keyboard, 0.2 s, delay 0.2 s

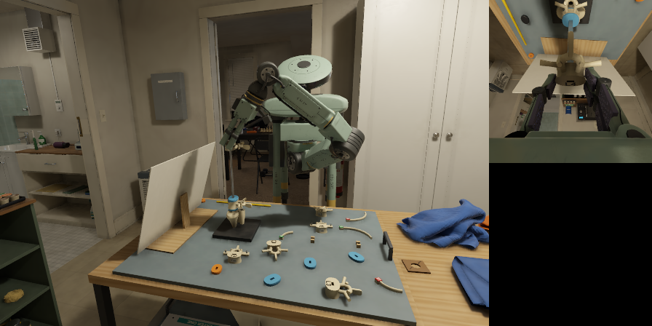R -53 153 930, -51 85 15, -28 0 -96, 49. Base. Camera 1355, -1 24 97, 100 4 0

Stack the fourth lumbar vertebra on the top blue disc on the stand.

> f26 x8
